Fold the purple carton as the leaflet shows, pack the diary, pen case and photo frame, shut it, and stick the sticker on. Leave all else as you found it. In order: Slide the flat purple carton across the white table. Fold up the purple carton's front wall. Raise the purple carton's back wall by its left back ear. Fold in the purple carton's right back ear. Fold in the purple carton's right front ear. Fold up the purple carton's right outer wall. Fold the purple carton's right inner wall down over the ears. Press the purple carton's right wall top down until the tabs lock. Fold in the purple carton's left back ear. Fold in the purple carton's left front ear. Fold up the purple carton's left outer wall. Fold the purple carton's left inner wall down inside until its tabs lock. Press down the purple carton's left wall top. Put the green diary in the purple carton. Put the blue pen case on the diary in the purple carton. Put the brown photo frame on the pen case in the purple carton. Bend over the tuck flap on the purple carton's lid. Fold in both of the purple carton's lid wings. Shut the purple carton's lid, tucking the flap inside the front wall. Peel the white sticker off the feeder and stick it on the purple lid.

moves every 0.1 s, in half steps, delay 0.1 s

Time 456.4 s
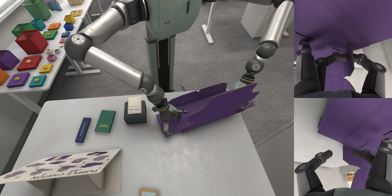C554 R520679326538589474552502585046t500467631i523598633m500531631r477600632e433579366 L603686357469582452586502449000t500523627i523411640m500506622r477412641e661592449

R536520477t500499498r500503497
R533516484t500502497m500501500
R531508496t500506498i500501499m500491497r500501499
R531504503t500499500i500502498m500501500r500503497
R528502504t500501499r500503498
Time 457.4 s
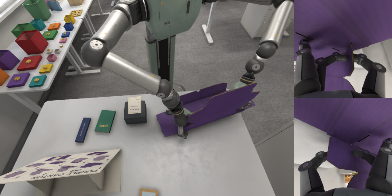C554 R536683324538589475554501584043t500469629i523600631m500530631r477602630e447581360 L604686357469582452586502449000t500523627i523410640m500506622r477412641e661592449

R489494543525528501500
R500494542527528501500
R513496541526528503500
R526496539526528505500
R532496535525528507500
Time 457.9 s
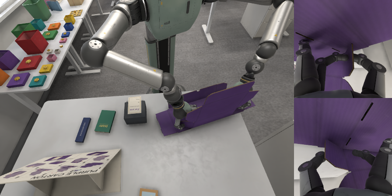C554 R536682335533593486574484566044t500468629i523600631m500530631r477603629e448581360 L603686357469582452586502448000t500522627i523410640m500505623r477412641e661592449

R539498529524528509500e560496487
R544500518524528509500e570498489
R541498510523524508500t500501499
R530496504517518506500
R501486503516516497500
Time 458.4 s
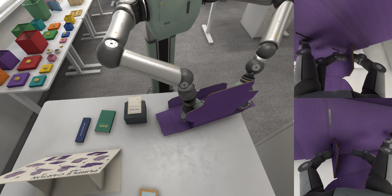C554 R546681342524597500589478540045t500468629i523600631m500530631r477603629e463581357 L603686357469582452586503448000t500522627i523410640m500505623r477412641e661592448

R460468505519514483500
R439460510516518478500 L494530504
R445462516511526483500
R460468524506532489500
R466472528502536494500
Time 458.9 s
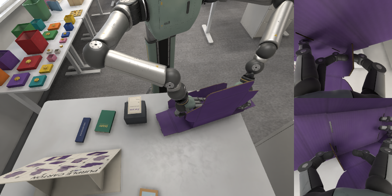C554 R537672346537592507591462517044t500468628i523600631m500530631r477603629e442582362 L603686357469582452586502448000t500522627i523410640m500505623r477412641e661592449

R470474530501538498500e450492520
R468476531501538498500e452490521
R470484532502538501500
R471496534503536503500
R471504534502538505500
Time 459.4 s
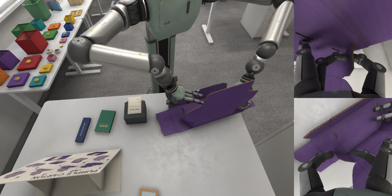C554 R529666354539592494591461484044t500468628i523600631m500530631r477603629e431580367 L603686357469582452586503448000t500522627i523410640m500505623r477412641e661592449

R472506537502538505500
R472506537502538505500
R470508536502536507500
R477506528502528505500
R491502514501514503500
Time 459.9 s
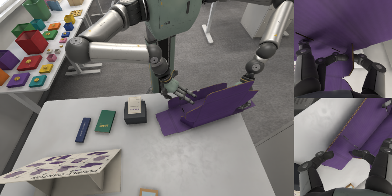C554 R522668363531594483582465455044t500468628i523600631m500530631r477603629e430581367 L603686357469582452586503448000t500522627i523410640m500505623r477412641e661592448

hold
hold
hold
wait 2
R497502497
R498504495
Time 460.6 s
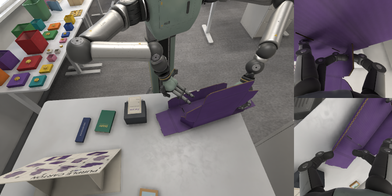C554 R521668365529594482580466450044t500468628i523600631m500530631r477603629e431580366 L603686357469582452586503448000t500522627i523410640m500505623r477412641e661592448

hold
hold
hold
R481520495e482508508
R465542492e466516518
R473556492501496498500
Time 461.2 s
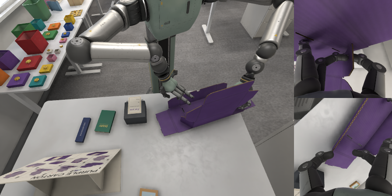C554 R519670364528594482580466450044t500468628i523600631m500530631r477603629e429581367 L603686357469582452586503448000t500522627i523410639m500505623r477412641e661592448

R493556495499488496500
R505546498498478495500
R509532499496470492500
R509526499496466492500
R506522494496468492500
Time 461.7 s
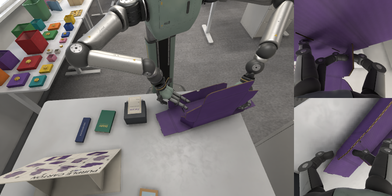C554 R517684363535593487586462466044t500468628i523600631m500530631r477603629e423590371 L603686357469582452586503448000t500522627i523410639m500505623r477412641e661592448

R504512476498478495500
R504500459501486498500
R515490452500480500500
R525486454500470500500e533482478
R535480468500468500500
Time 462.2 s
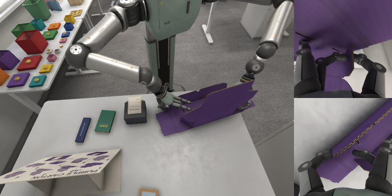C554 R519685356540591493590460484044t500468628i523600631m500530631r477603629e423590371 L603686357469582452586503448000t500522627i523410639m500505623r477412641e661592448

R542476477500468500500
R547476494500468500500
R547478506500468500500
R546484519500468500500
R544490524500470500500
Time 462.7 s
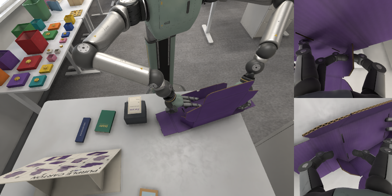C554 R530679352540591506591459512044t500468628i523600631m500530631r477603629e435586364 L603686357469582452586503448000t500522627i523410639m500505623r477412641e661592448

R538496524500478500500
R526500518501486498500
R496494494505494487500
R465486468509498476500e432508529
R438486452508500477500e425504532
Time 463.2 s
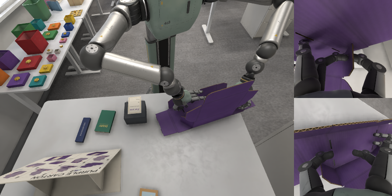C554 R537677355544589515584454527044t500469628i523600631m500530631r477603629e436586364 L603686357469582452586503448000t500522627i523410639m500505623r477412641e661592448

R428490446505502487500e439498529
R422492444501502496500e453488524
R418498445499500504500
R414508450495500513500
R411518457493500521500
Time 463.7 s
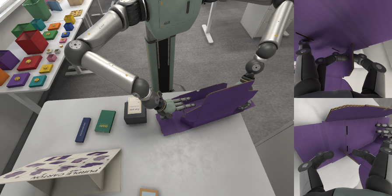C554 R519674343551585517581447525044t500469628i523600631m500530631r477603629e425584370 L603686357469582452586503448000t500522627i523410639m500505623r477412641e661592448

R410520461491500524500
R415526465492500527500
R441542475492500529500e518490485
R472558488490500528500
R491542495493500519500
